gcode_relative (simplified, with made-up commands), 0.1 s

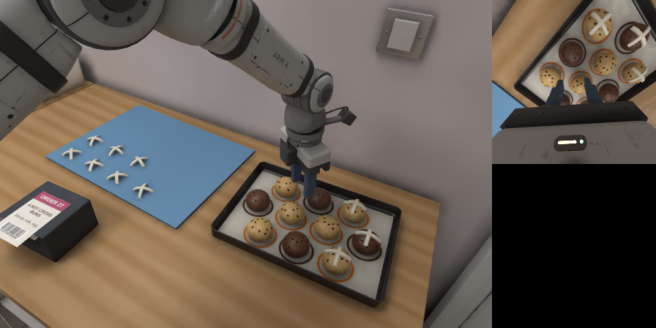R 705 -216 84, 9 -8 -99, -60 -80 1, 40. Base. Camera 182 -363 558, 68 37 -63, 50 -86 4

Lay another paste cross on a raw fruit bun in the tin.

G91 G1 X-10.0 Y23.1 Z0.2 A0.0 B0.7 C1.0 S39.9
